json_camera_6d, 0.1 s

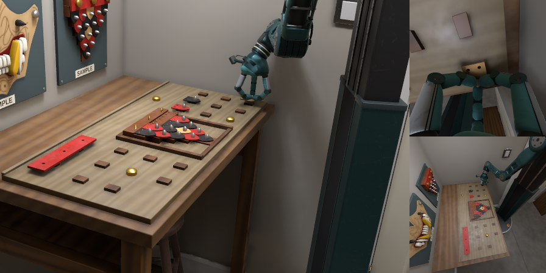R 159 -124 1762, -7 92 39, 92 -10 39, 7, tips 0 -12 135, 10 6 135, -10 6 135. Base. Camera 601, 7 -92 -39
{"arm": {"position": [0.159, -0.124, 1.762], "rotation": [-0.391, -0.382, 0.837, 0.918, -0.097, 0.385], "gripper": 0.007, "thumb": [0.000, -0.012, 0.135], "index": [0.010, 0.006, 0.135], "middle": [-0.010, 0.006, 0.135]}, "base": [0.000, 0.000, 0.000]}

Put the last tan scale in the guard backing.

{"arm": {"position": [0.147, -0.143, 1.739], "rotation": [-0.392, -0.381, 0.837, 0.917, -0.096, 0.386], "gripper": 0.000, "thumb": [0.000, -0.007, 0.132], "index": [0.002, 0.001, 0.129], "middle": [-0.002, 0.001, 0.129]}, "base": [0.000, 0.000, 0.001]}
